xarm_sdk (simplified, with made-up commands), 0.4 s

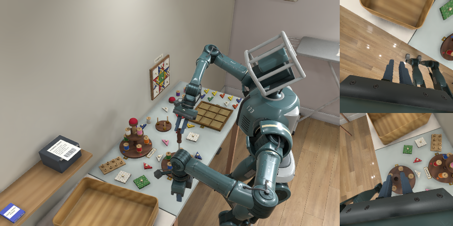R 439 47 260, 24 48 -84, 90 -44 0, 23. L 390 429 246, 0 0 -100, -9 -100 0, 15. Base. Camera 315 1167 1241, 12 -78 -61, -99 -14 -1
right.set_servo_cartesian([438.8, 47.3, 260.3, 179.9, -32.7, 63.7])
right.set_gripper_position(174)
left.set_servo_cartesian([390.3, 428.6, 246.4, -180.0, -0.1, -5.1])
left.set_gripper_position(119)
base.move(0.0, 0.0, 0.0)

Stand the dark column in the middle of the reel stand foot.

right.set_servo_cartesian([439.0, 46.8, 201.9, 180.0, -32.8, 63.8])
right.set_gripper_position(0)
left.set_servo_cartesian([390.3, 428.5, 246.4, -180.0, -0.1, -5.1])
base.move(0.1, 0.0, 0.0)
